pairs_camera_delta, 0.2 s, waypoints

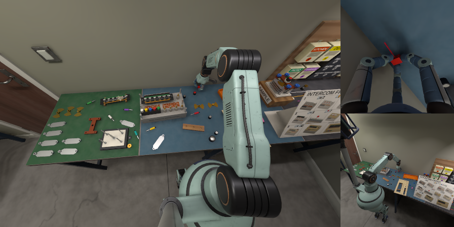R 235 -217 925, -1 37 93, -82 53 -22, 20, tips 0 -19 147, 15 9 147, -15 9 147. Base. Head -5 60. Camera 713, 0 -50 -87

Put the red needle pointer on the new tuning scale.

position x=-2 y=-5 z=-12 rotation rx=+0.0 ry=+0.5 rz=+0.9 grip=-17 thumb thumb_x=+0 thumb_y=+7 thumb_z=-3 index index_x=-7 index_y=-4 index_z=-4 middle middle_x=+9 middle_y=-5 middle_z=-5 | head pan=-0.2 tilt=-0.2
